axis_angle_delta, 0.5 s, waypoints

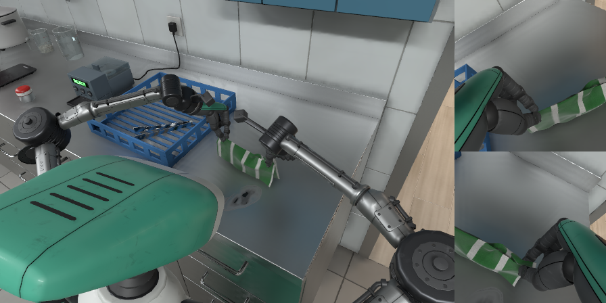R 578 -5 89, 0 26 -97, 100 -3 -1, 0, tips 16 36 125, 17 51 126, 6 45 65, -10 42 58, -22 41 53. L 583 155 112, -1 -25 -97, -100 8 -1, 0, tips 16 -39 125, 17 -53 126, 6 -45 65, -10 -42 58, -22 -41 53. Camera 34 -266 652, 60 45 -66, 55 -83 -7

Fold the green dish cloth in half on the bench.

right position: 2.4 -0.1 -0.2; gripper: 0.0; thumb: 0.0 0.9 -0.3; index: 0.1 -0.9 -0.4; middle: 0.0 0.0 0.0; ring: 0.0 0.0 0.0; little: 0.1 0.0 -0.1
left position: 2.9 -0.2 -0.2; gripper: 0.0; thumb: 0.0 -0.9 -0.3; index: 0.1 0.9 -0.3; middle: 0.0 0.0 0.0; ring: 0.0 0.0 0.0; little: 0.1 0.0 0.0
